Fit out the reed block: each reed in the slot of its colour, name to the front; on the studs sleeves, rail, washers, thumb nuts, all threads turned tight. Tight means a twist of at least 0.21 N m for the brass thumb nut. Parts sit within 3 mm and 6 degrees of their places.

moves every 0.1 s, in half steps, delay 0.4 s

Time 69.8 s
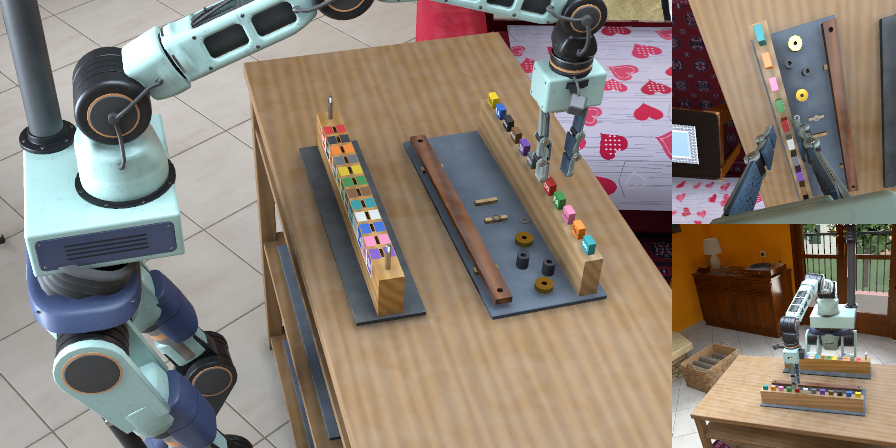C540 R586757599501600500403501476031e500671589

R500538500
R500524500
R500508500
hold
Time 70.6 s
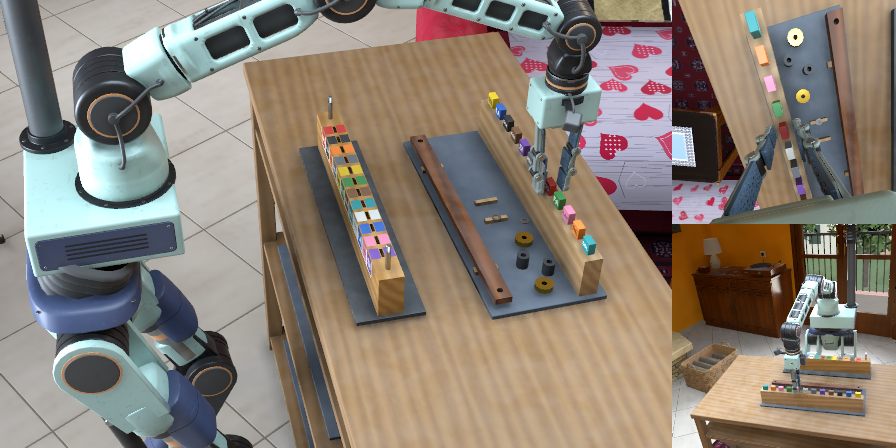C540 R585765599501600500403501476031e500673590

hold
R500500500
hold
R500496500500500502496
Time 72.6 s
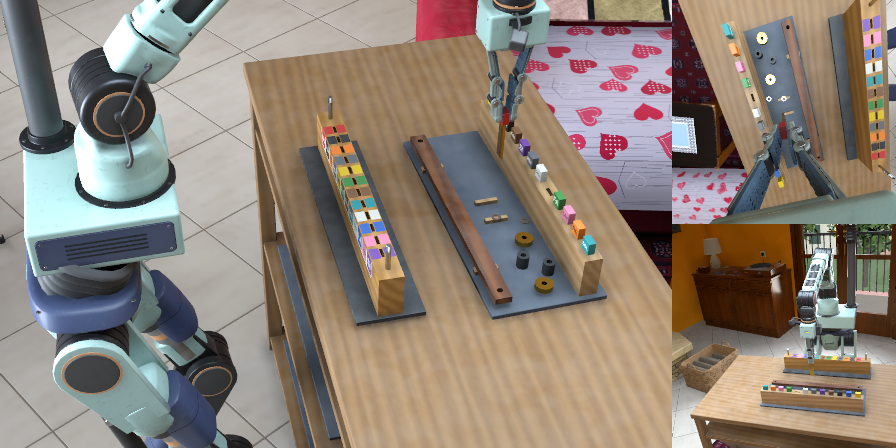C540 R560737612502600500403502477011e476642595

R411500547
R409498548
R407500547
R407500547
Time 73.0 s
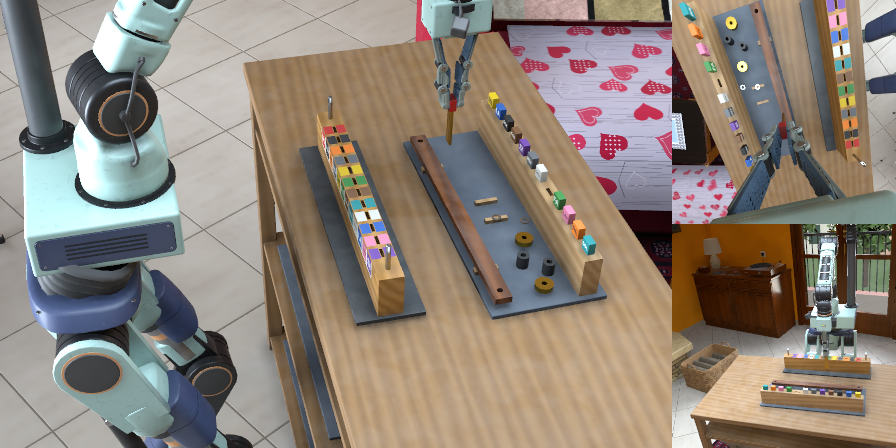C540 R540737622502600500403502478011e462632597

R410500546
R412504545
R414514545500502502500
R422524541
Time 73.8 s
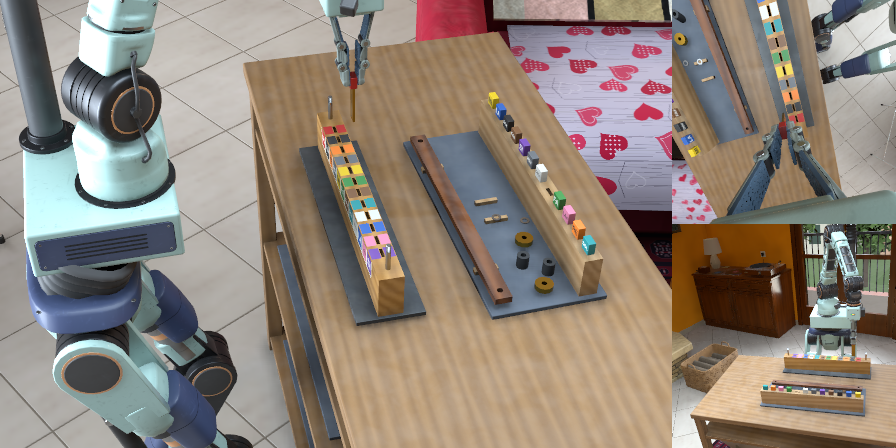C540 R501740642502600500402502479011e442623596

R500500500
hold
hold
hold
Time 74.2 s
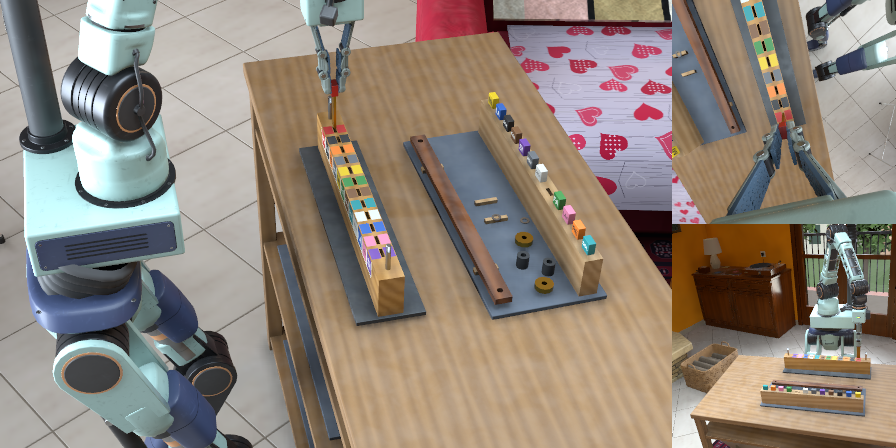C540 R497745644501600500402501479011e441624598

R500504502
R502510501
R502514501
R500514502
R500510500
hold
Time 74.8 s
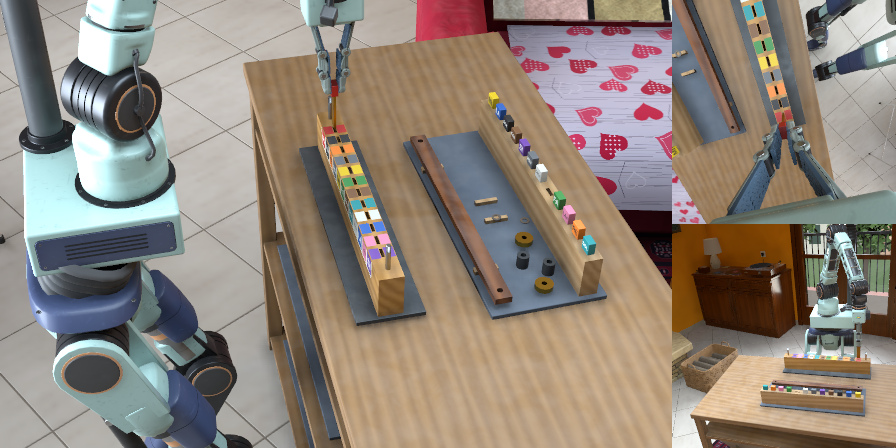C540 R497746644501600501402501479011e442624599

hold
hold
R500520500
R500540500
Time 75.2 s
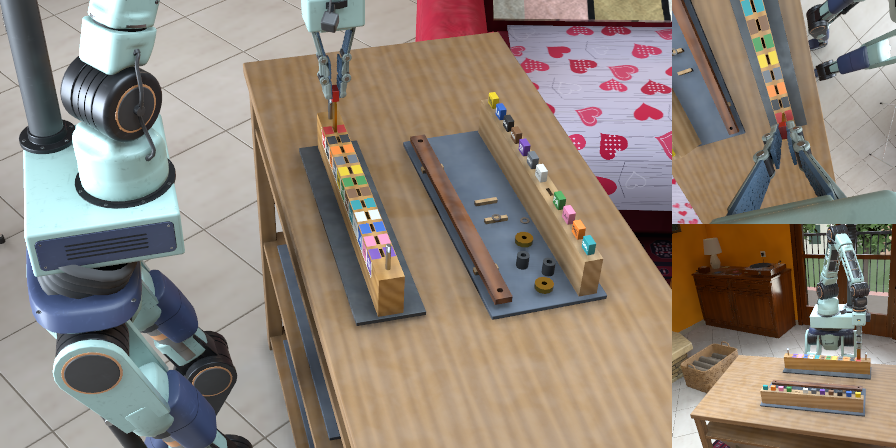C540 R497748644501600500402501479011e443625600

R500552502
R500554502
R500550500
R500540500
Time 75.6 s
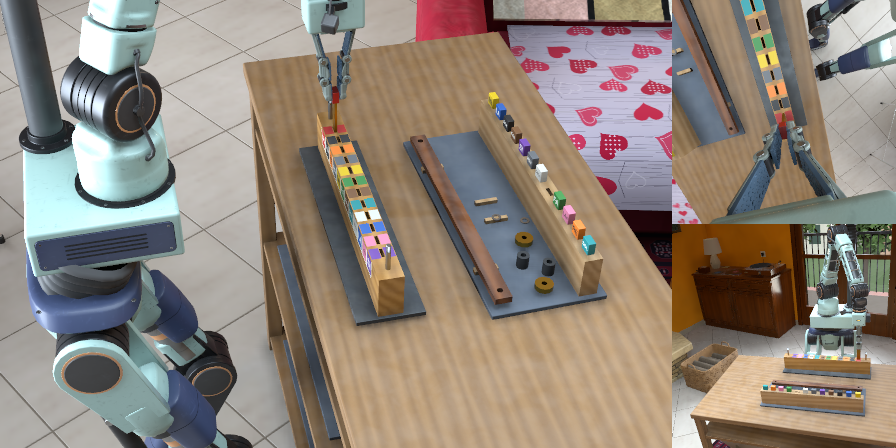C540 R497751644501600500402501479011e445626602

R500520500
hold
R500502500
hold
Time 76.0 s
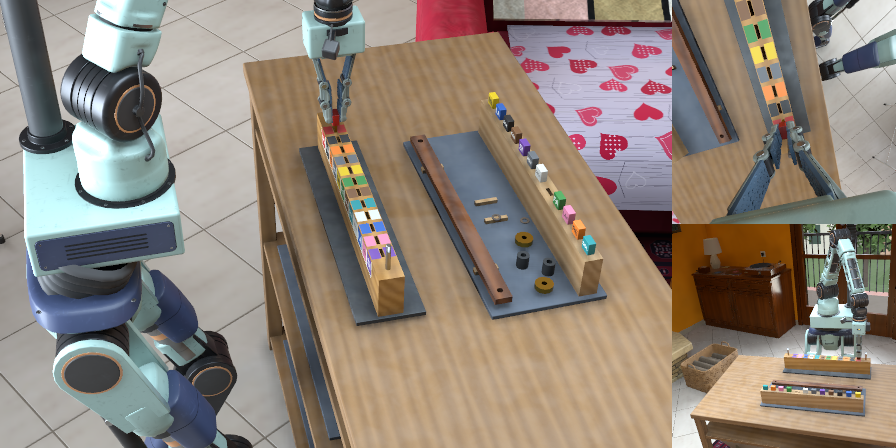C540 R497762644501600500402501479011e449629606

R500502500500500500519
hold
hold
hold
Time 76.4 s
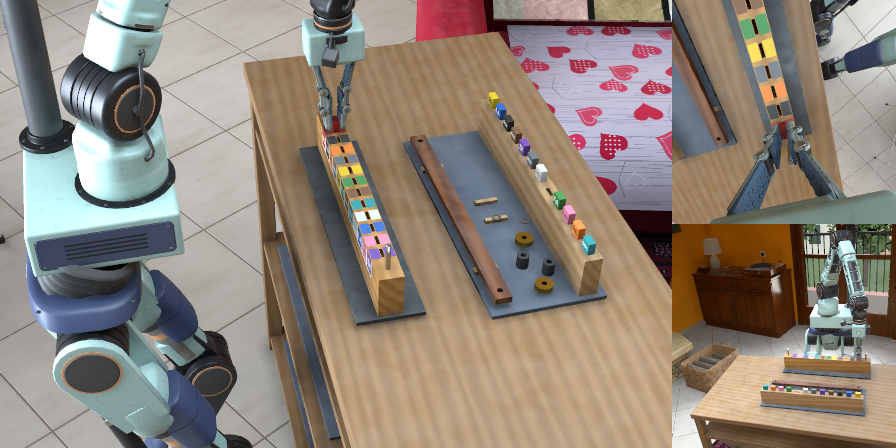C540 R497764644501600501402501479011e450630607

R500496500
R500482500
R504464499
R518440499
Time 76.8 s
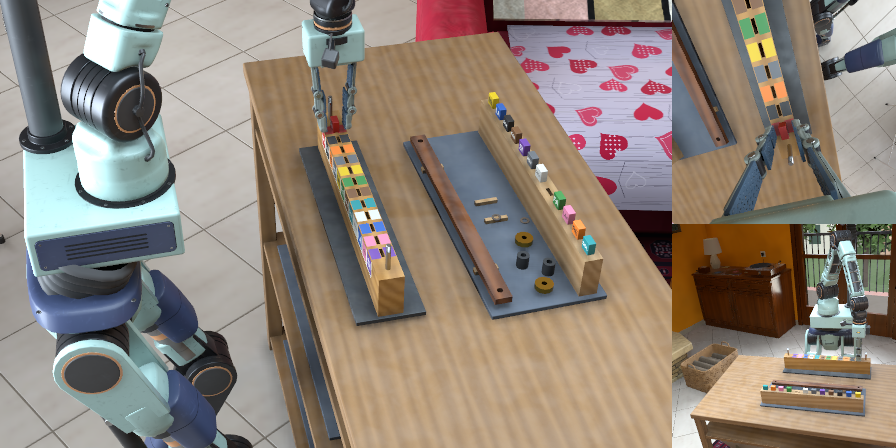C540 R497764644501600501402501479030e450630607

R537428501
R566450500
R591478502
R606494502500498502500
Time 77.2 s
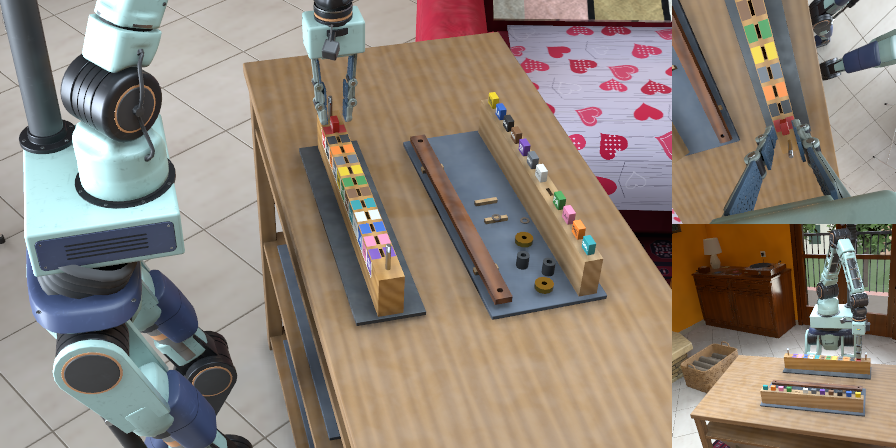C540 R498759644501600501402502479030e449628605

R605500500
R605502500e559542522
R606502502e559546520
R608500501501498498500e564552515
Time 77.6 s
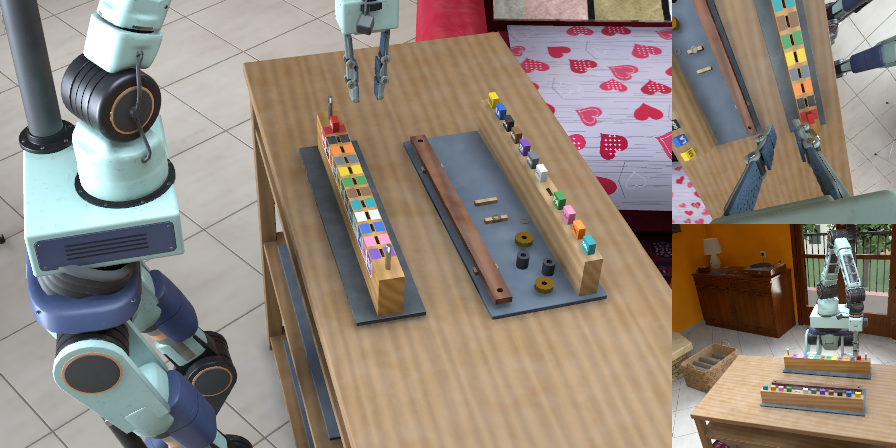C540 R517749645501600501402501478030e455631604

R605500500e562556509
R605500500e566564508
R601502501502500500500e567572506
R601510501e569586505
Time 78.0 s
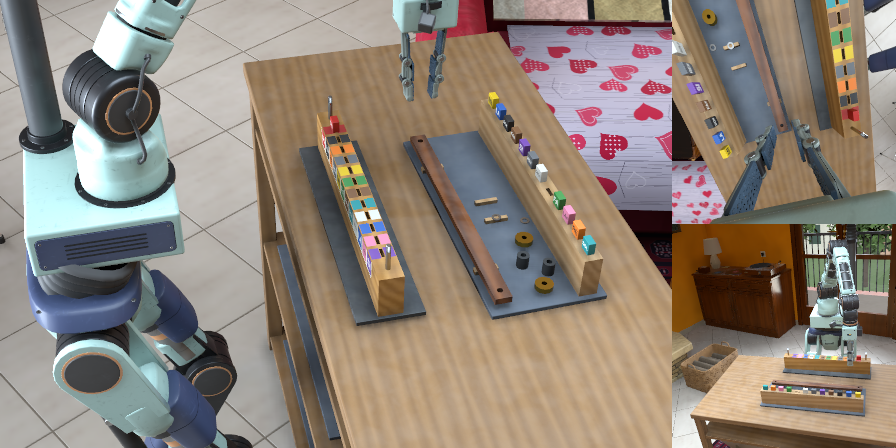C540 R537749645500600501403500478030e466639608

R598522502503500497500
R571548503
R544570501
R519566503
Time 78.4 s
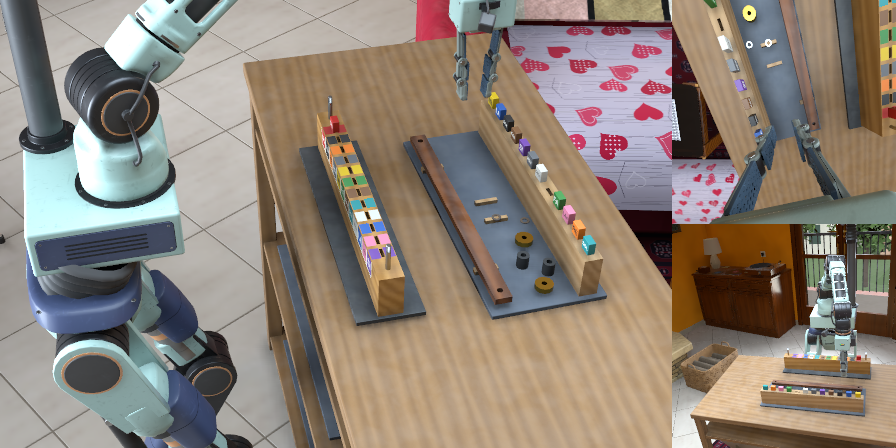C540 R563749645500600501403500477030e485659610

R507546502
R500524500
hold
hold
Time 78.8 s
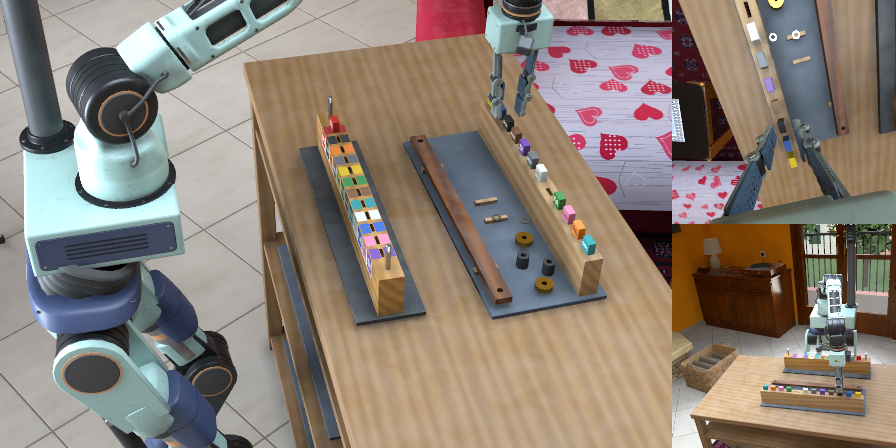C540 R574761645500600502403500477030e494673610

R500500502500498500500
hold
hold
R500498500500500500478
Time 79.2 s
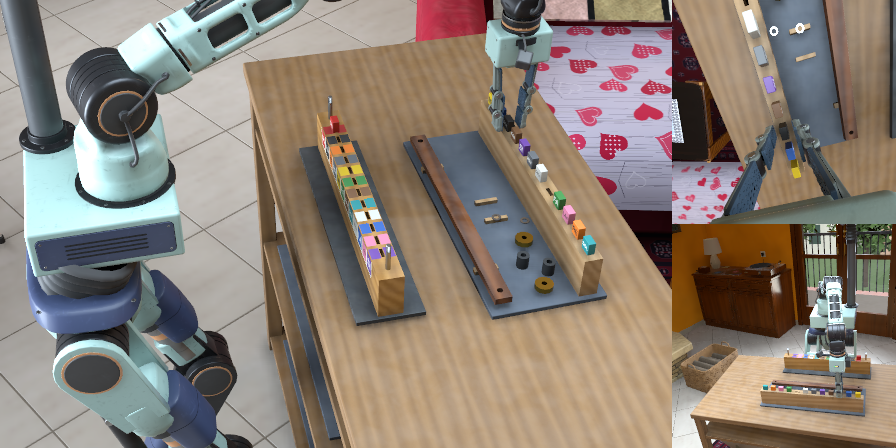C540 R574765645501600502403501477030e494676611

hold
hold
hold
hold
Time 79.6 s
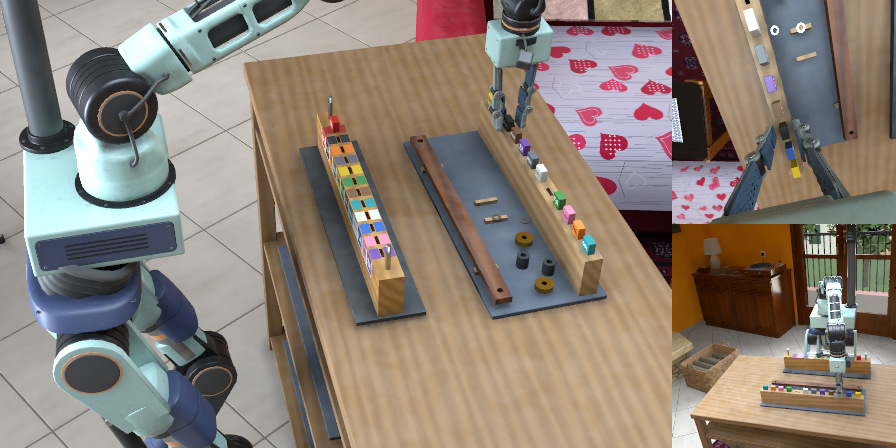C540 R574765645501600502403501476030e495676611

hold
R500496500500500500496
R500478500
R500456500
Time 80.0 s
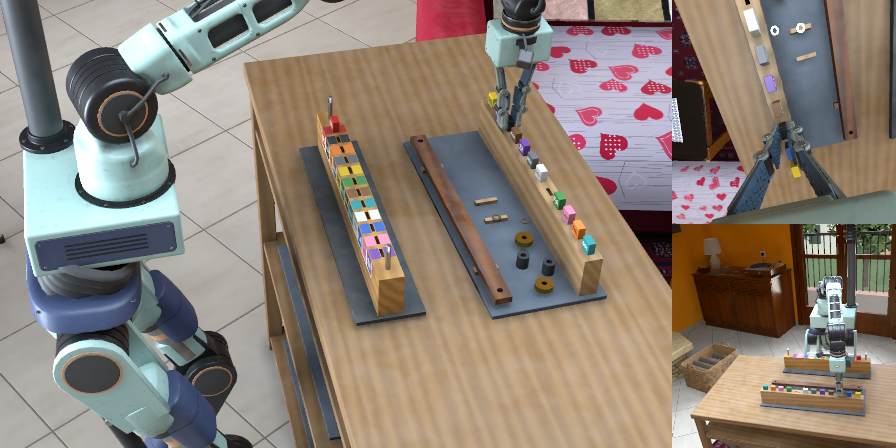C540 R574765645501600502403501476011e495676611

R498442499
R500434500
R500434500
R494436500
R466448496
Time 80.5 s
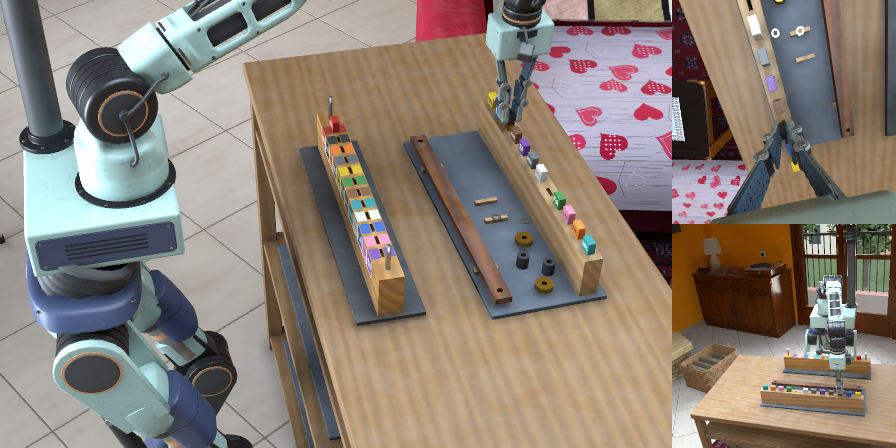C540 R574760645501600502403501476011e494674610

R434466492500502500500
R413480489
R406490489e426410494
R402498488
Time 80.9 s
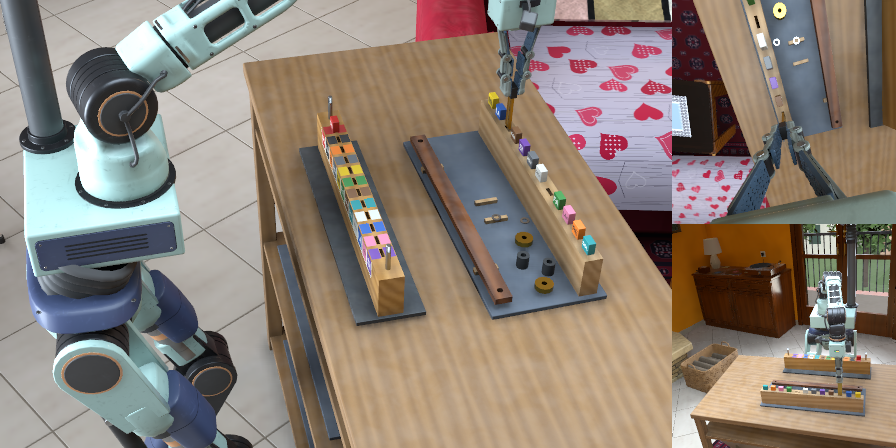C540 R573745645501600502403501476011e490665609

R400500488
R404500487499502502500
R404500489
R404500489
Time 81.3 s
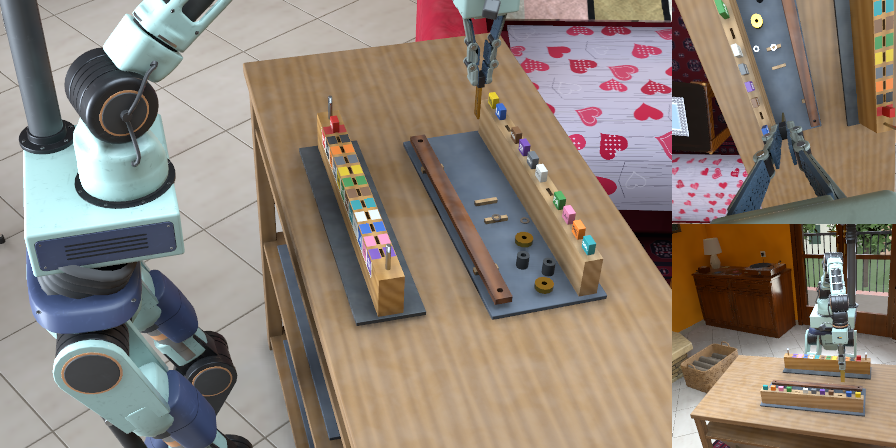C540 R554741643502600503403502477011e474644606

R402500490
R402500488
R404500489499502502500
R409506490
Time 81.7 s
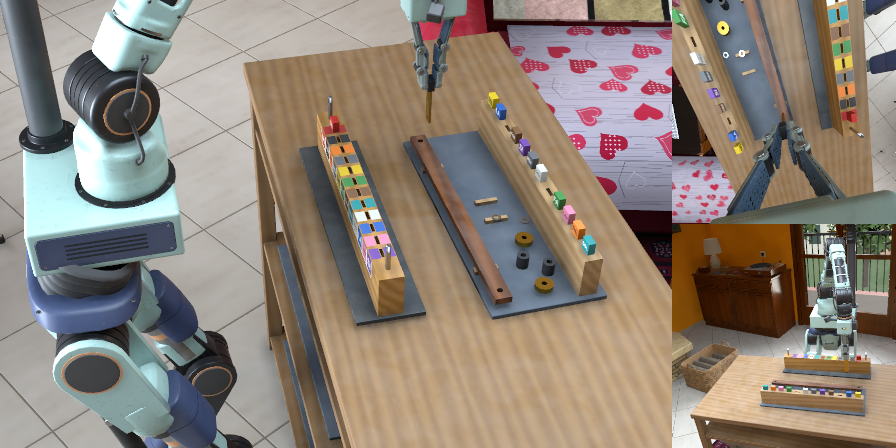C540 R535741640502600503402502478011e463635603

R411512490
R436518494
R464522495
R485516498
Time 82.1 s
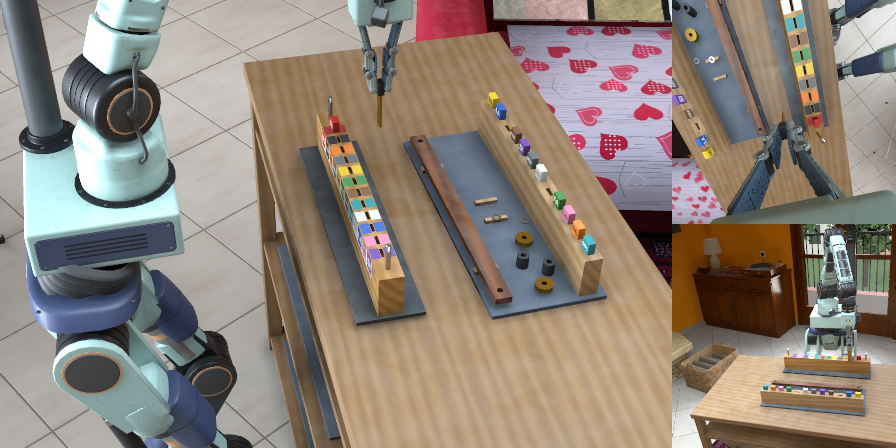C540 R511742638501600503402502479011e446624596

hold
R500500500
hold
hold
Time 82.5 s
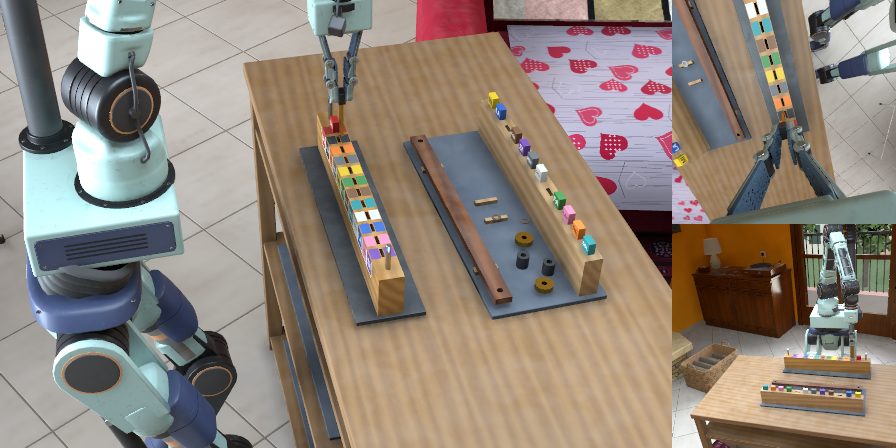C540 R499746636501600502402501479011e442623594

hold
R500502502
R499506502
R499512502
R500518500
R502530500
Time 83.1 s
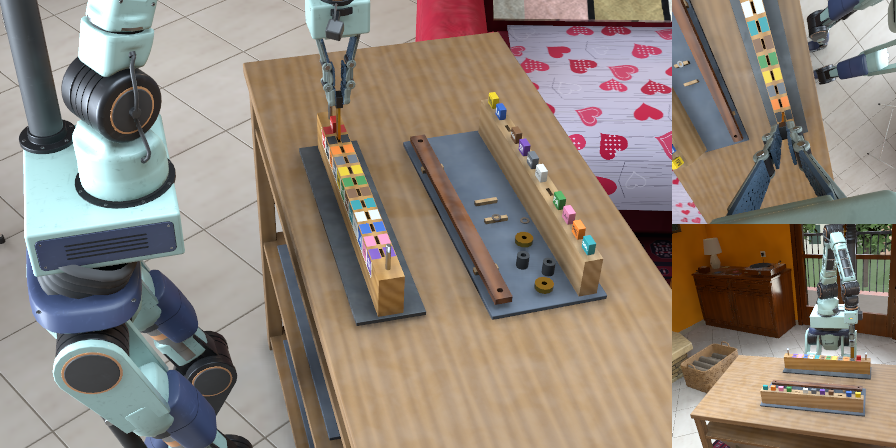C540 R499746636500600502402501479011e442623594

R500540500
R500550500
R500554500
R500548500
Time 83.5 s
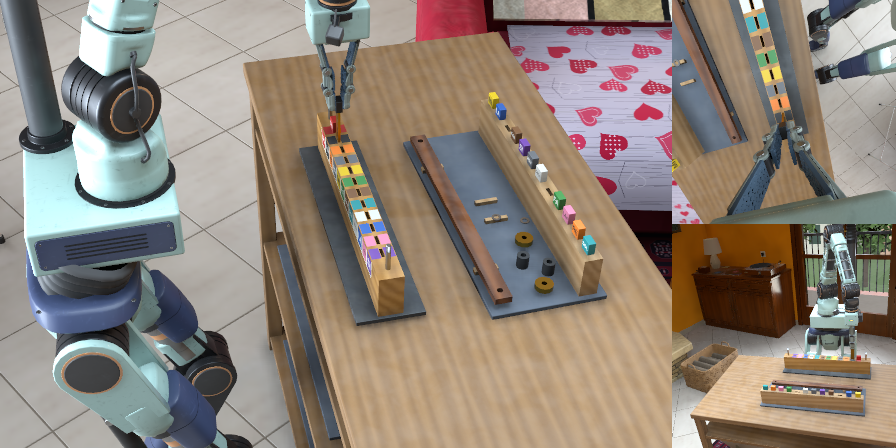C540 R499751636500600502402501479011e445624596

R500538500e514514521
R500520498
R500506500
hold
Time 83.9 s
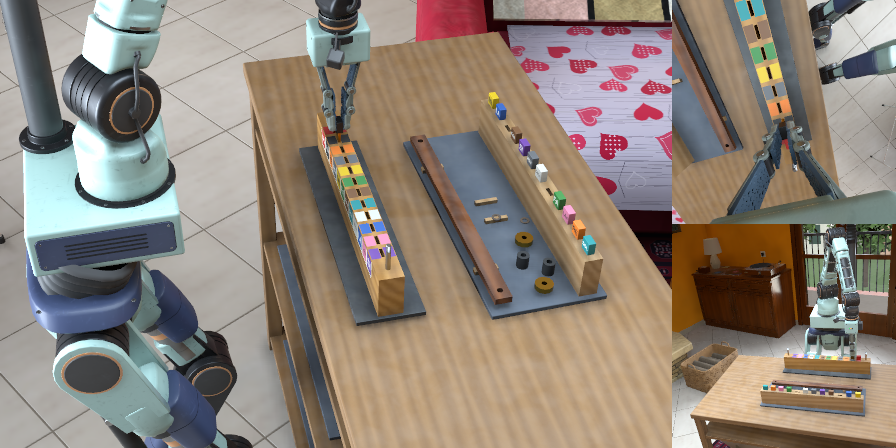C540 R499762637500600502402501479011e451627600

hold
R500502500500500500519
hold
hold
hold
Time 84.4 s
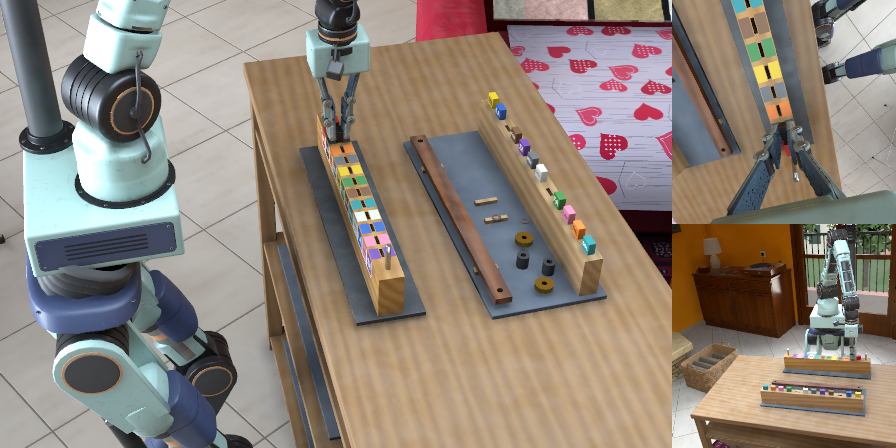C540 R499764637500600503402501479011e451628602

hold
hold
R502490500
R500474500
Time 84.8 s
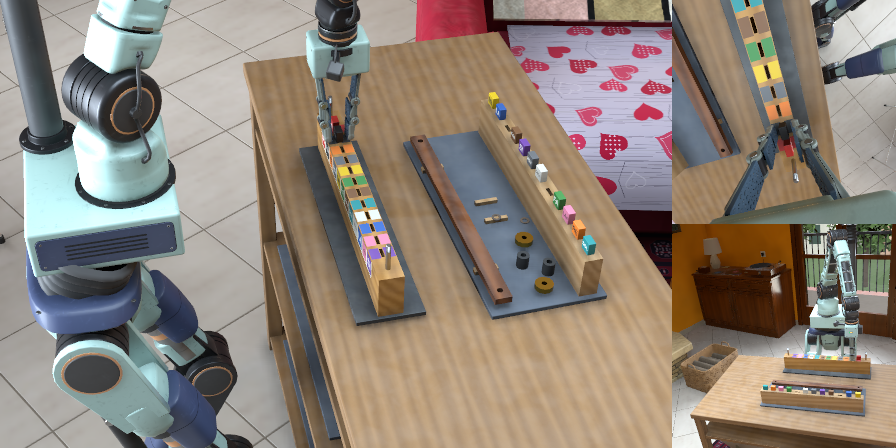C540 R499764637500600503402501479030e451628602

R507452494
R521430484498500500500
R544434468
R569464454496500499500
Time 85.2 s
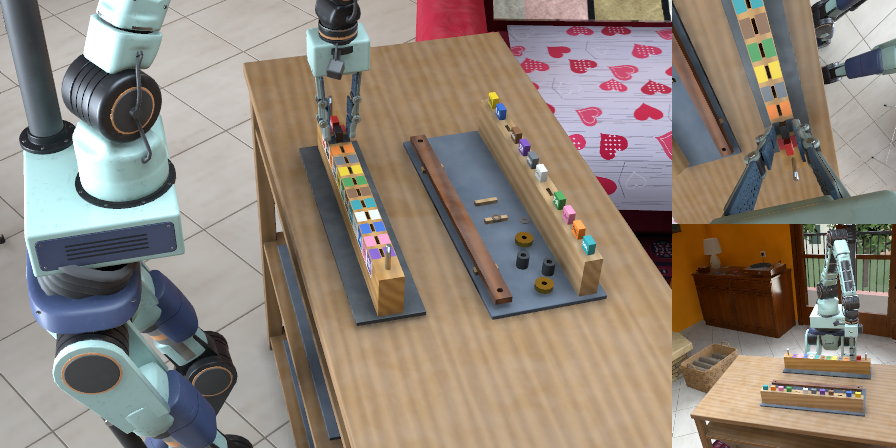C540 R499762637501600503402501479030e450627601

R585490443
R588498438496500499500
R587500437496498499500
R588500438496498499500
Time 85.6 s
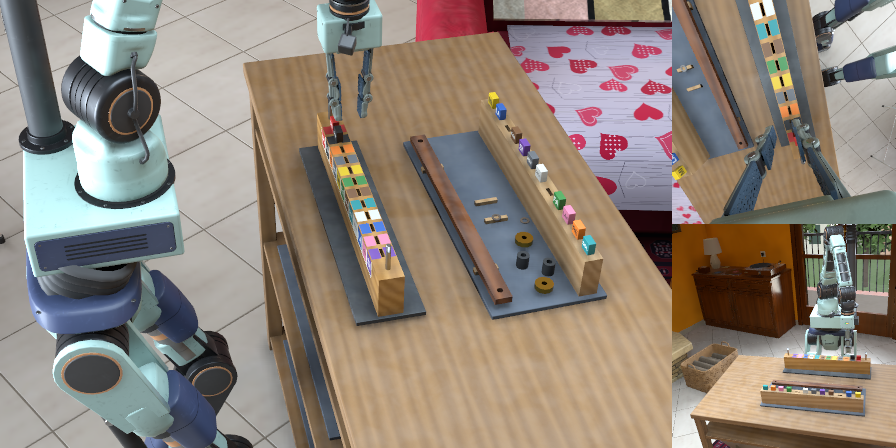C540 R508750630501600501402501479030e448625596

R588502440496500499500
R588500438495500497500
R588500438495500497500
R586500439495500497500
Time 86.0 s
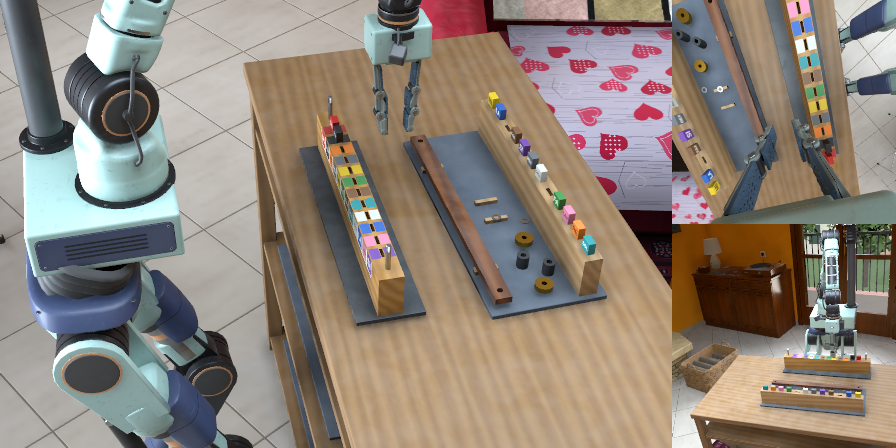C540 R528749616501600498402500478030e459630595

R586502439495500497500e550536495
R588500438495498497500e552540495
R588500440
R588500438497500497500
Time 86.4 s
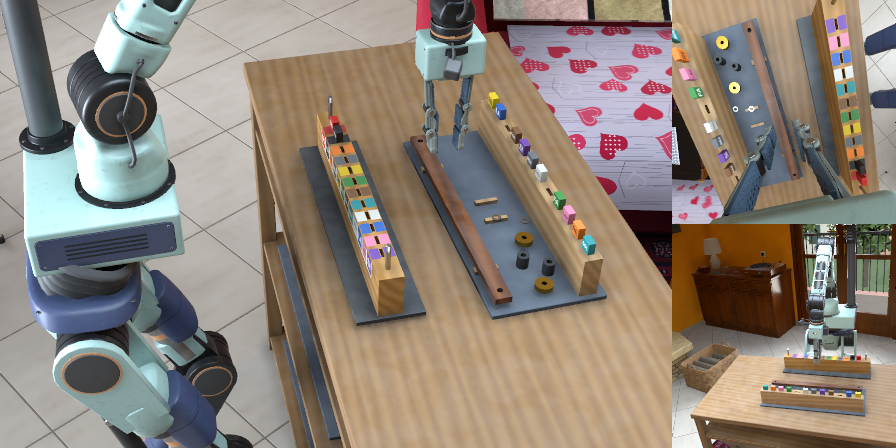C540 R547749603502600494402500478030e471636593

R588500438495500497500
R586500441495500497500
R586506441495500497500
R588512438495498497500
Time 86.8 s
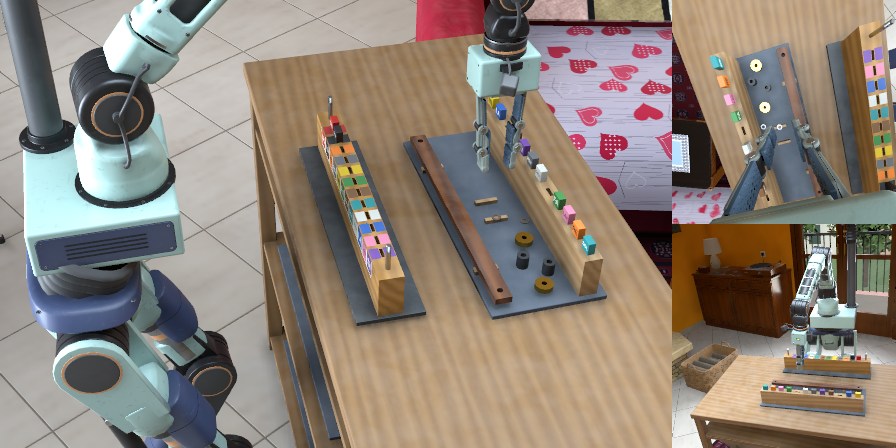C540 R566749589502600491403500477030e483647590

R572534451497498497500
R546564470
R525572485
R511560495
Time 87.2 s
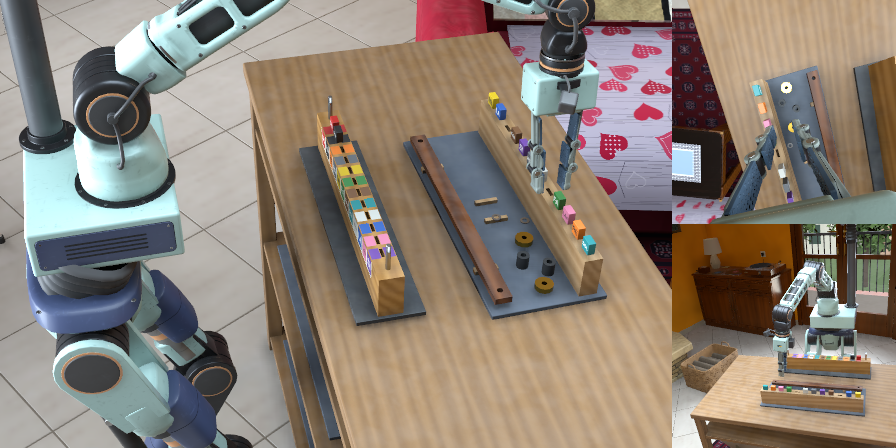C540 R583749578503599488403500477030e493658586

R502534500
hold
hold
hold
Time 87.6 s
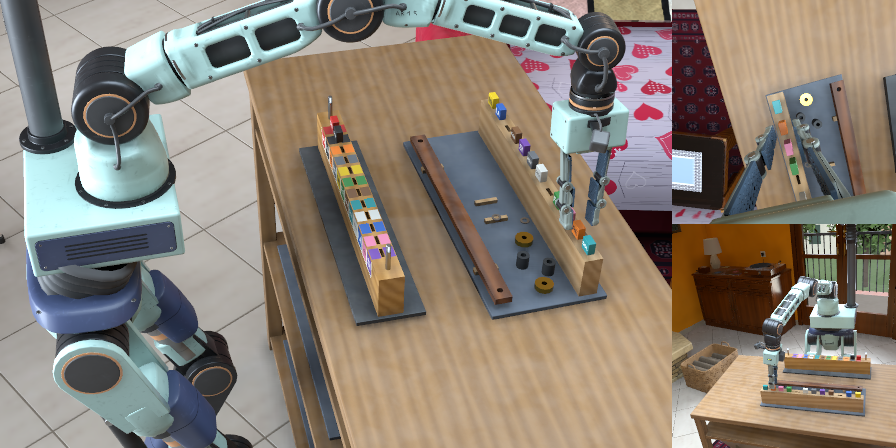C540 R592762572503599487403500476030e503676581

hold
R502500500498500500478
hold
R500500500500500500500
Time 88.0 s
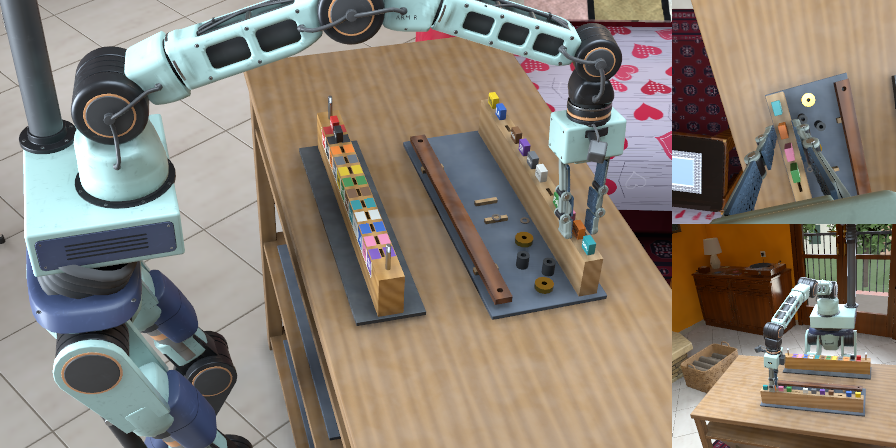C540 R592765572504599487403501476030e503677581

R498500500
hold
hold
R500488500500500500496
R500468500
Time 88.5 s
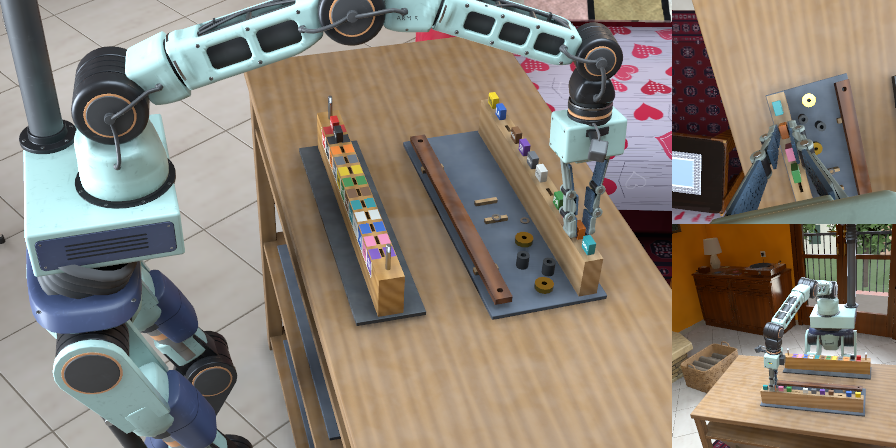C540 R592765572504599487403501476012e503677582

R500450500
R500438500
R500436500
R500432500
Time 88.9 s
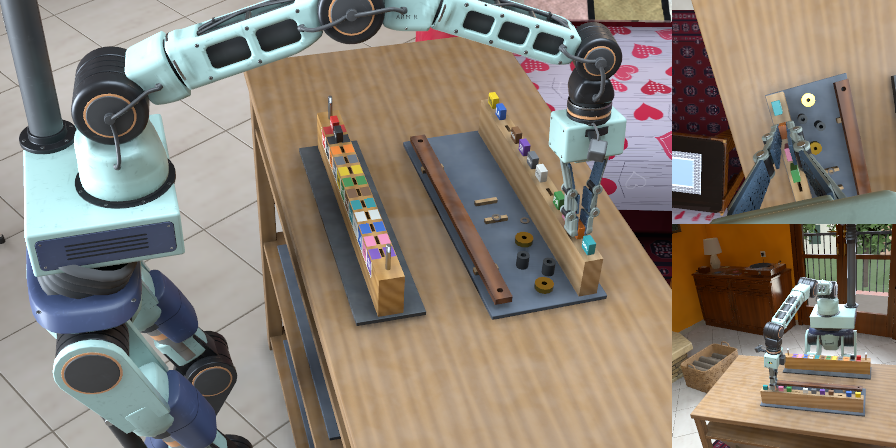C540 R592764572504599487403501476011e503676582

R487438505
R468438521
R445450537
R426474548e436410539
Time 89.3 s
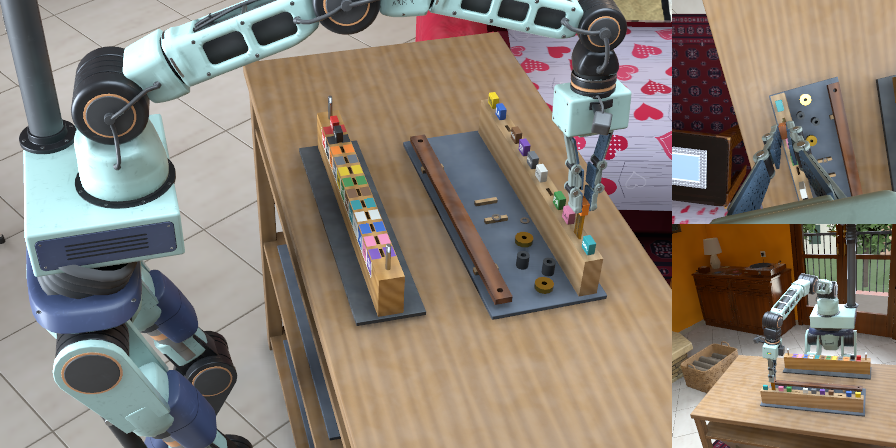C540 R592749572504599487403501476011e501672581

R414494553
R411500556500502502500
R412500553
R415500555
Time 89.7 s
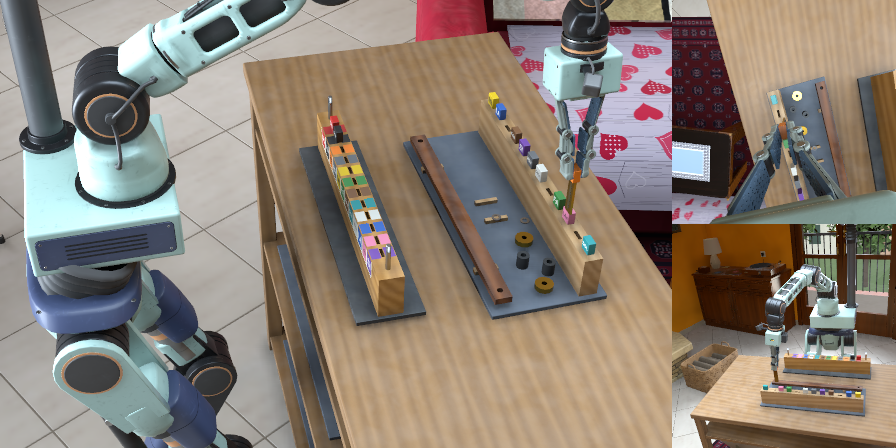C540 R583738577505599487403502476011e491655586

R415500555
R413500555
R413500555500502502500
R415498555
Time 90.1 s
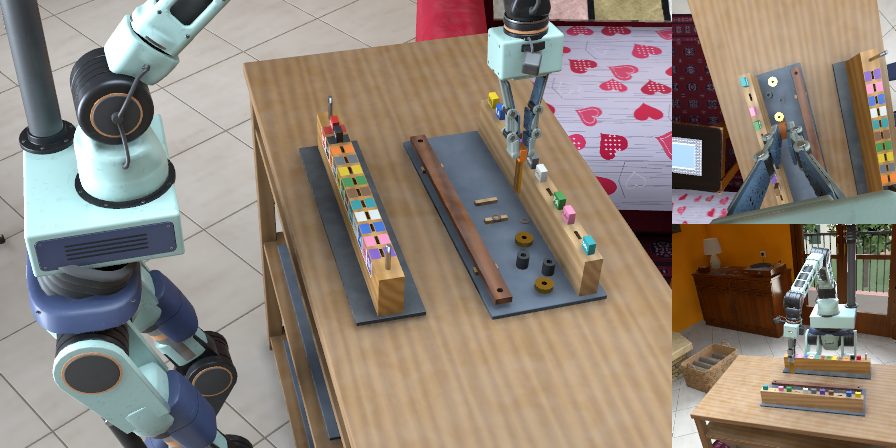C540 R564738589505599487403502477011e476640592

R415500555
R413500555
R413500555
R415500555499502502500
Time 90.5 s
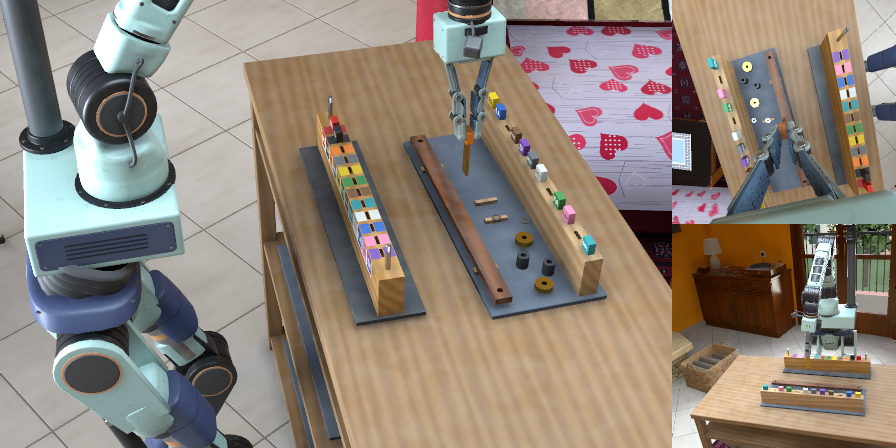C540 R545738601505599487403502478011e462631594

R415500555
R413500555
R414506553
R422518551
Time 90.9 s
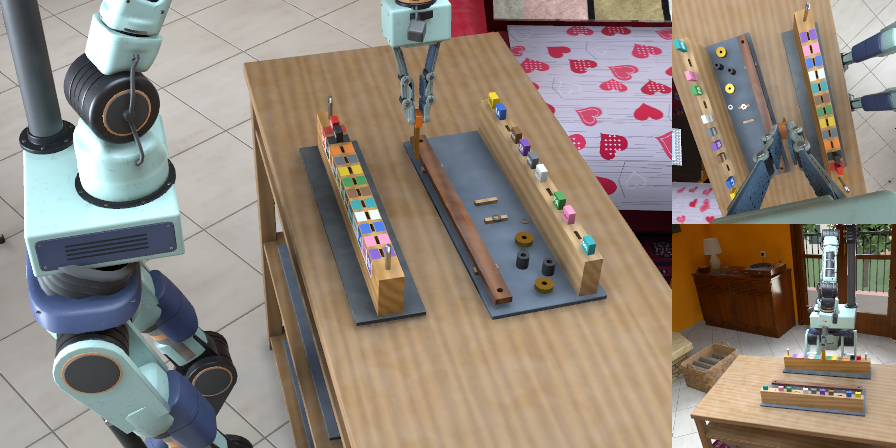C540 R528738612505599488403502478011e453627594

R442530540
R466538521
R487532507
R498516500
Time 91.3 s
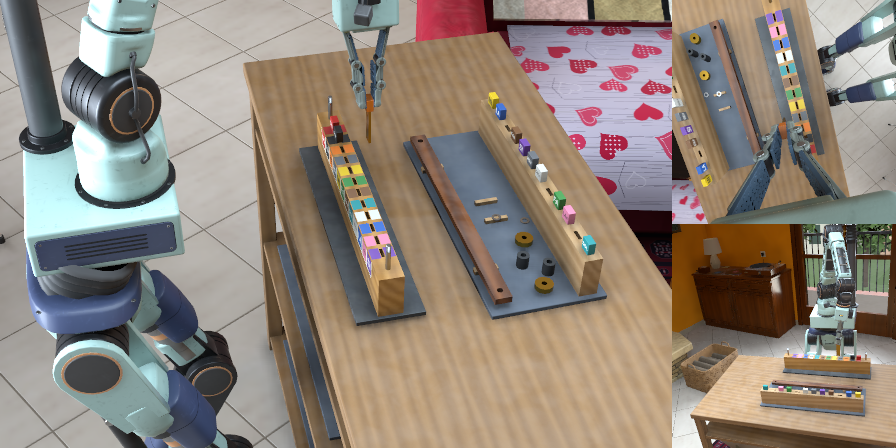C540 R507740625504599487402502479011e442623594

hold
hold
hold
R500502500
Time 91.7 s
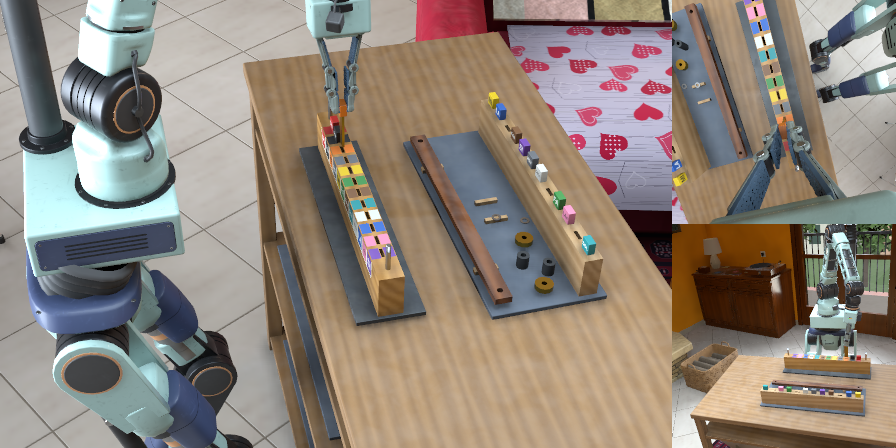C540 R500746630504599487402501479011e443624597

R500506502
R500512502
R500518500
R500530500
